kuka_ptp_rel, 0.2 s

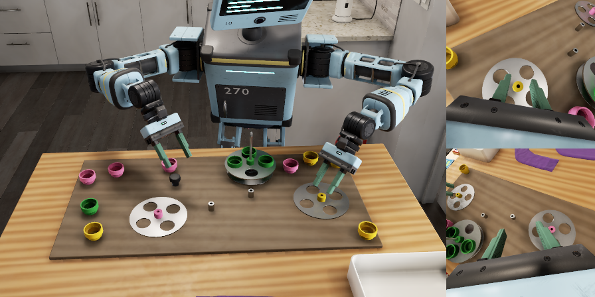R joints 120 51 -81 101 -87 59 1, 604 -174 169, 43 51 -75, 76 -65 -1, 62. L joints 130 67 -111 115 -96 38 10, 556 253 68, 50 -44 -74, -65 -76 1, 40. Torso joints 393. Base. Camera 1614 87 920, -82 -10 -57, -12 99 -1

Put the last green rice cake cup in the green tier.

R: PTP_REL {A1 -2.70, A2 3.20, A3 1.10, A4 -3.63, A5 3.02, A6 -0.02, A7 -8.66}
